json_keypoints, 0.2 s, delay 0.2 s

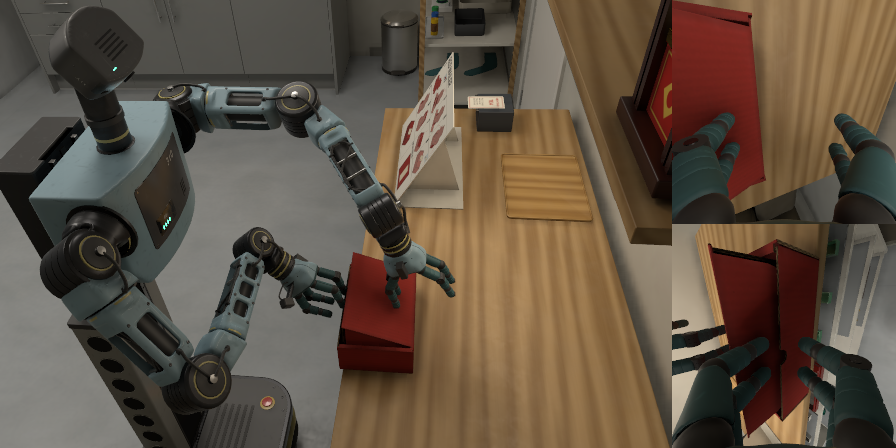R 425 -5 89, 71 -1 -71, -71 1 -71, 30, tips 19 -23 131, 19 23 131, -19 23 131, -19 -23 131. L 613 1 129, 37 -1 -93, 93 -1 37, 104, tips 19 60 131, 19 -59 131, -19 -59 131, -19 60 131. Base. Camera 605 -806 1033, -15 74 -66, 99 13 -8
{"right": {"points": [339.8, -4.2, 173.4, 442.4, -5.6, 106.4, 407.3, -5.3, 71.1], "thumb": [18.6, -23.1, 131.3], "index": [18.6, 22.9, 131.1], "middle": [-18.6, 23.1, 130.7], "ring": [-18.6, -22.6, 131.2]}, "left": {"points": [568.2, 2.2, 240.0, 670.3, 0.3, 151.7, 555.7, 1.6, 105.6], "thumb": [18.7, 60.3, 130.8], "index": [18.6, -59.5, 131.0], "middle": [-18.6, -59.2, 131.3], "ring": [-18.6, 60.1, 131.3]}, "base": [0.0, 0.0, 0.000]}

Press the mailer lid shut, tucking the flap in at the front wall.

{"right": {"points": [334.5, -4.5, 180.4, 440.7, -5.9, 116.7, 397.3, -5.4, 73.6], "thumb": [18.6, -31.6, 131.4], "index": [18.6, 26.9, 131.1], "middle": [-18.6, 27.1, 130.7], "ring": [-18.6, -32.5, 131.0]}, "left": {"points": [564.8, 1.7, 234.4, 662.3, -0.1, 144.4, 557.2, 1.5, 101.9], "thumb": [18.7, 49.8, 130.8], "index": [18.6, -53.0, 130.5], "middle": [-18.6, -54.2, 129.8], "ring": [-18.6, 50.6, 131.3]}, "base": [0.1, -0.1, 0.000]}
